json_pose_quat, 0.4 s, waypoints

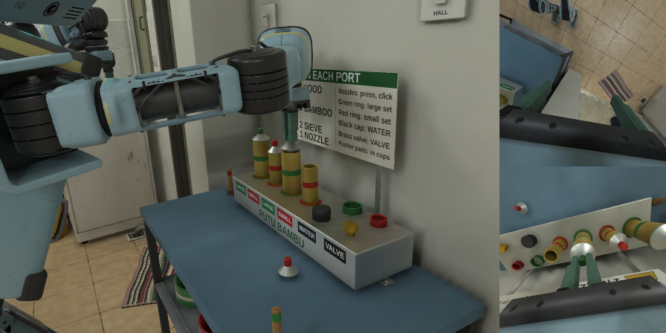R 602 -240 234, 0 -1 -100, 25 97 -1, 13. L 362 300 347, 0 1 -100, 0 100 1, 110. Base. Camera -90 -898 463, 61 73 -30, 75 -66 -7
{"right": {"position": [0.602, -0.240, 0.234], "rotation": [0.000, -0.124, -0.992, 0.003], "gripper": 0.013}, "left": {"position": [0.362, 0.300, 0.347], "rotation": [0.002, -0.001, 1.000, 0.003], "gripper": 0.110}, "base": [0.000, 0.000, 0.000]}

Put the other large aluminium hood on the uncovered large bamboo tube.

{"right": {"position": [0.602, -0.240, 0.225], "rotation": [-0.001, -0.127, -0.992, 0.002], "gripper": 0.000}, "left": {"position": [0.362, 0.300, 0.346], "rotation": [0.000, -0.001, 1.000, 0.000]}}
